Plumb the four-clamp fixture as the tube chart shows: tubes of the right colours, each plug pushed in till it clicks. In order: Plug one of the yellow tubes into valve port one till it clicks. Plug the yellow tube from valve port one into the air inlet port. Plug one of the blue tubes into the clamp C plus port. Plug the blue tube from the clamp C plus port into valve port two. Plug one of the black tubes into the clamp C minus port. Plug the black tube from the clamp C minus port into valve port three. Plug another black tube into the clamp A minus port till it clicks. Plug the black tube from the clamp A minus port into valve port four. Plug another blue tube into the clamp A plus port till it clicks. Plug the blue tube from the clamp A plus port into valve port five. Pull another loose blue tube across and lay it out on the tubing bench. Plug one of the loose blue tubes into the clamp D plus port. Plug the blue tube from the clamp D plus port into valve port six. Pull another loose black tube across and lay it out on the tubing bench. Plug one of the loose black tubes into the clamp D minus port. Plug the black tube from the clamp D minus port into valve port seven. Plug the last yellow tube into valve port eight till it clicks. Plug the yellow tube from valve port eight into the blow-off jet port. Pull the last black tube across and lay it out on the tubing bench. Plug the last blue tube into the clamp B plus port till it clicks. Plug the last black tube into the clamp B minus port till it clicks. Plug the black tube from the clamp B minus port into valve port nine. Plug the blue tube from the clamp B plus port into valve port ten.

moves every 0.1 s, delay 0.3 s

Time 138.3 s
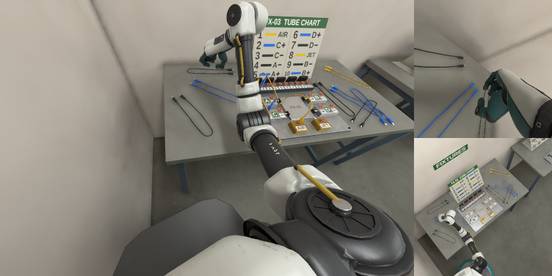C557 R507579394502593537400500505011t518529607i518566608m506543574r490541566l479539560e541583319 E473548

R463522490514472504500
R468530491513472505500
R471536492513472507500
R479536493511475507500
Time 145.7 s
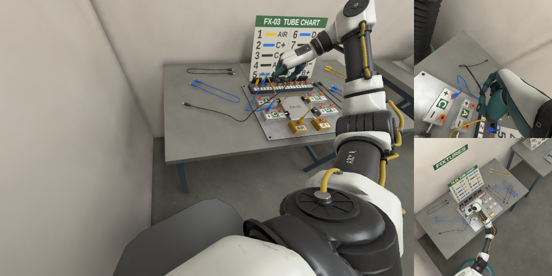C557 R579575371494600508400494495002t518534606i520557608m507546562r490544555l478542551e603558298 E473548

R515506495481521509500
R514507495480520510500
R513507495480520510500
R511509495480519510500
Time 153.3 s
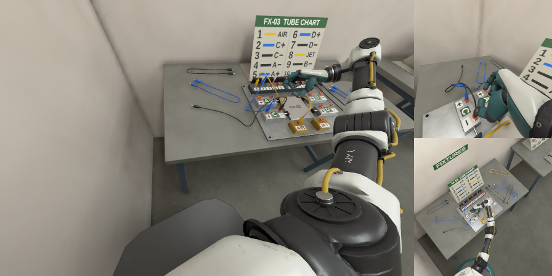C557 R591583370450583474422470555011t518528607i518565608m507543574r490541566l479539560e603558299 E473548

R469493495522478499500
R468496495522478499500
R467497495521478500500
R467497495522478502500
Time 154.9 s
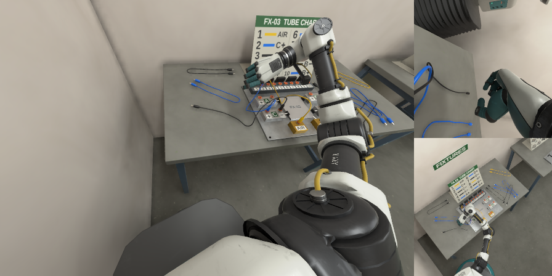C557 R542580367440574530442486420011t518528607i518565608m507543574r490541566l479539560e598569300 E473548

hold
hold
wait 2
R501498500
hold
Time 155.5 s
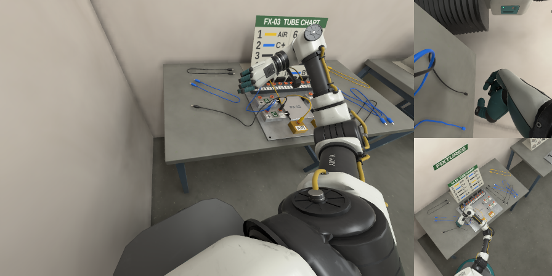C557 R539582367437571532446489417011t518528607i518565608m507543574r490541566l479539560e597570300 E473548

hold
hold
B500500504
B501498516
B503496534
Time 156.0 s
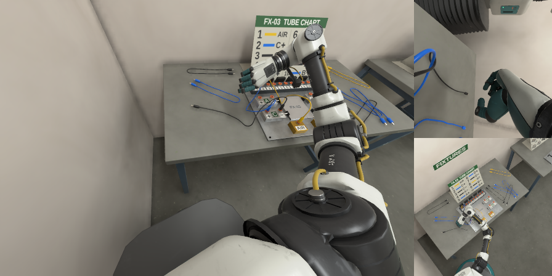C557 R540582367437571532446489417011t518528607i518565608m507543574r490541566l479539560e597570301 E473548

B505495549
B505495558
B505495558
B504495550
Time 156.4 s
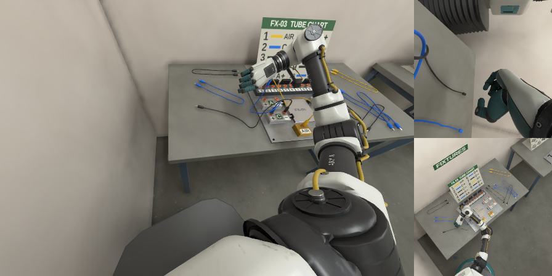C557 R540582368437571532446490417011t518528607i518565608m507543574r490541566l479539560e597570301 E473548

B503496536
B501498519
R500498498
hold
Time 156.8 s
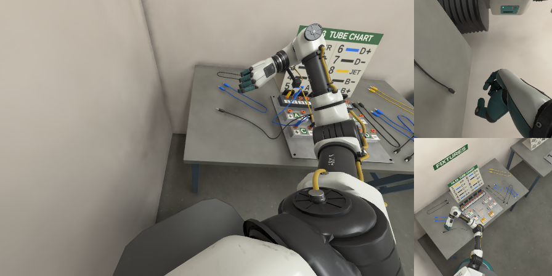C557 R540582367437571532446489417011t518528607i518565608m507543574r490541566l479539560e597570301 E473548

hold
hold
R495506499503498501500
R490515497507495502500
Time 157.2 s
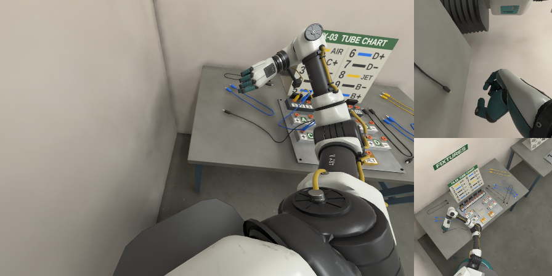C557 R540582367437571532446490417011t518528607i518565608m507543574r490541566l479539560e597570301 E473548

R486527496510493503500
R485535497511493503500
R487537497509495503500
R491534497507497502500
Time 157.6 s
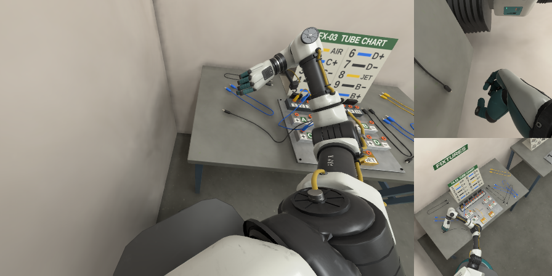C557 R537586367434568533450494414011t518528607i518565608m507543574r490541566l479539560e597573299 E473548

R495526498503499501500
R497519499499501501500
R499510499
R500505498499501500500
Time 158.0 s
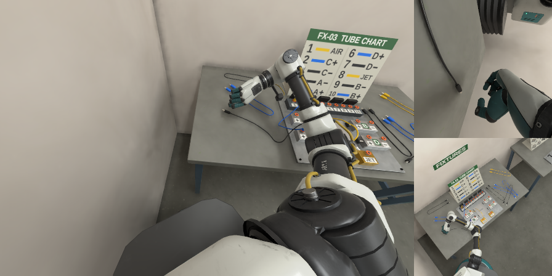C557 R532601367430561537455502411011t518528607i518565608m507543574r490541566l479539560e595580297 E473548

hold
hold
hold
R499498499
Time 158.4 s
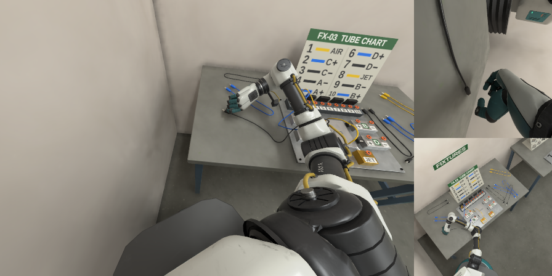C557 R532606367430561536454500411011t518528607i518565608m507543574r490541566l479539560e595582296 E473548

R499499499
R499505499
R500512499
R500515499500499500500
R499515499
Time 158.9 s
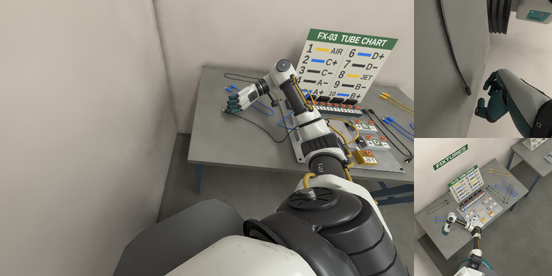C557 R532606367430561536454500411011t518528607i518565608m507543574r490541566l479539560e594582296 E473548

R499512499
R500510499
R500507499
R499506498t500505500i501495500
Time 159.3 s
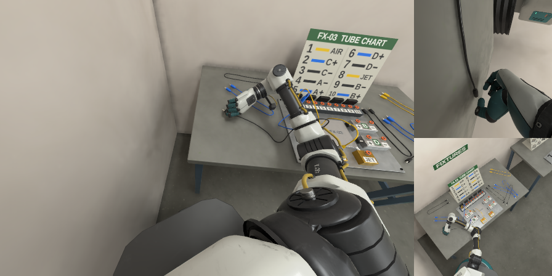C557 R532613367429561536455500411011t518528607i518565608m507543574r490541566l479539560e592586296 E473548

R499503498
R500501499i500495500
R500501499i500495500
Ri500495500
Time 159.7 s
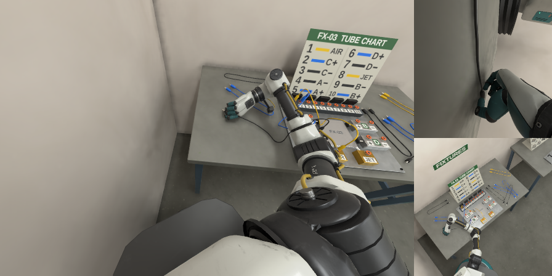C557 R532616367429561536455500411010t517529607i518565608m507543574r490541566l479539560e591587296 E473548

Rt501502500i501495500
Rt501503500i501495500
R500498500t501501498i501497498
R500496500t501507495i501492495m500500497r500500497l500500498
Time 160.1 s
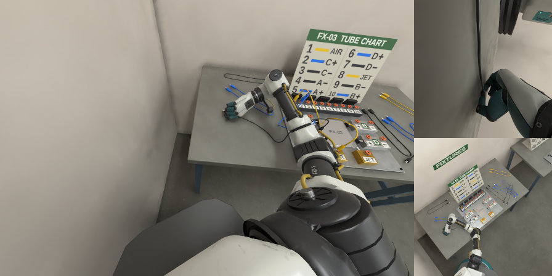C557 R532616367429561536455500411003t517533607i518560608m507543574r490541566l479539560e591587296 E473548

R500491500t502513492i503487491
R500485498t501511495i502490495m500500497l501500497
R500482498t500506497i501494497m500500497r500500497l501501497
R499482498m500500497
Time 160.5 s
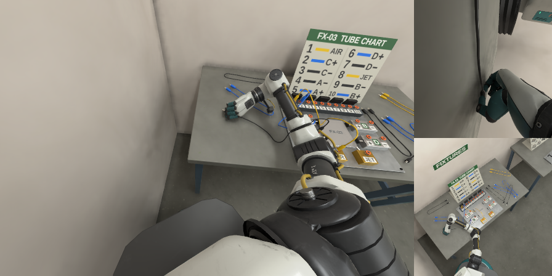C557 R532616367430561536455500411002t518534606i519558607m507543574r490541566l479539559e591587296 E473548

R499487499m500500497r500500497l500500498
Rm500500497r500500497l500500498
hold
Rm500500497r500501497l500501498
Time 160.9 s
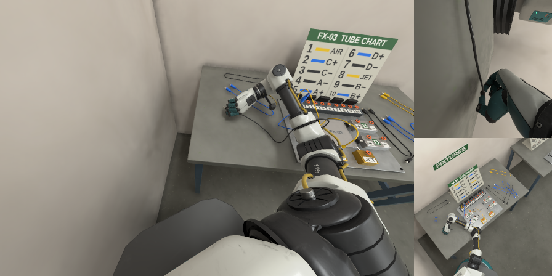C557 R532611367430561536455500411002t518534606i518558608m507543569r490541562l479540556e593584296 E473548

hold
Rm500500497l500501498
Rm500501498r499501498
R499499498
hold
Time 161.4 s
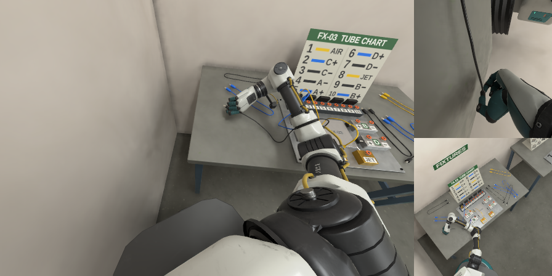C557 R532609367429561536455500411002t518534606i518558608m507544564r491541557l479541552e593584297 E473548

hold
hold
R500487499502498500500
R502473500505497499500
R505457502508496499500
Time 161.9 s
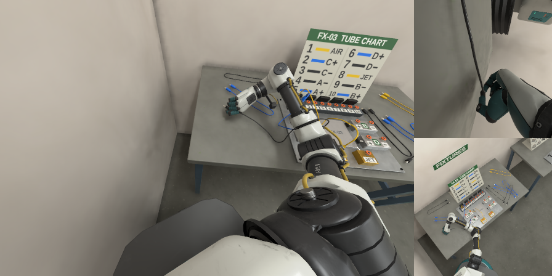C557 R532610367429561536455500411002t518534606i518558608m507544563r490542556l478541551e593584296 E473548

R508447504510497498500
R511444506511498498500
R512449506511499499500
R512458506509501499500m500501499r500501500l500501499
